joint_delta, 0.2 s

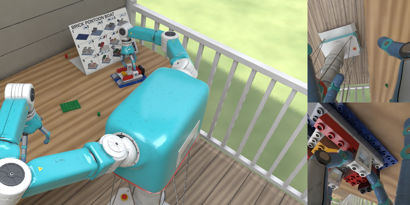R joints 58 67 -57 60 -86 95 -58, 477 -510 68, -23 12 -97, -48 -88 1, 33, tips 0 -21 122, 80 0 120, 0 25 123, -76 0 121. L joints 114 95 -89 128 -62 91 83, 331 331 301, 1 0 -100, 87 49 0, 73, tips 0 43 123, 94 0 111, 0 -43 123, -93 0 111. Torso joints 391. Base. Camera -287 727 1134, 30 -66 -68, -86 -50 10

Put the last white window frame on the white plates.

R500500500500500500500504t500497500i502500500m500499500r496500498 L500500500500500500500499t500499500i503500497m500500499r497500497 B500500500
